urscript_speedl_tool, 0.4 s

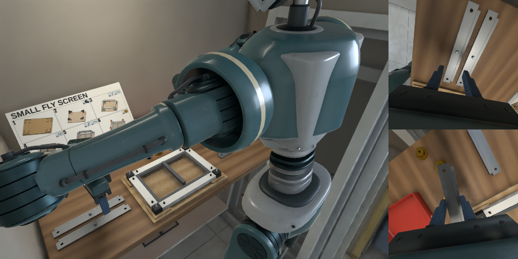R -14 568 923, 24 97 9, 34 0 -94, 33. L -303 587 507, 1 100 0, -68 1 73, 45. Base. Camera 1479, -2 54 84, 100 4 0

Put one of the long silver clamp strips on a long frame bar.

speedl(in_tool([-0.058, 0.265, -0.007, -0.52, -0.01, 1.94]), a=5) # right
rq_move(202) # right
speedl(in_tool([0.023, -0.001, 0.000, 0.00, 0.00, 0.11]), a=5) # left
rq_move(151) # left
set_base([0.000, 0.000, 0.000])
